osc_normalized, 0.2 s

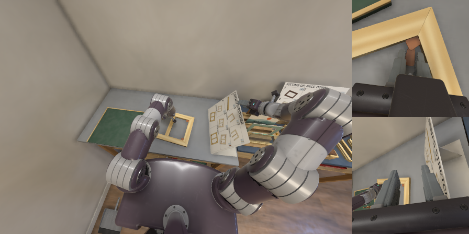R 525 -317 347, 69 39 -62, 4 -87 -50, 40. L 585 222 19, 35 46 -82, 79 -61 -1, 19. Base. Camera 14 9 885, 55 9 -83, 15 -99 0

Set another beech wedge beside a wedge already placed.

[0.000, 0.000, 0.000, 0.000, 0.000, 0.000, 0.15, 0.005, 0.013, 0.001, 0.004, -0.006, 0.005, 0.99, 0.000, 0.000, 0.000]
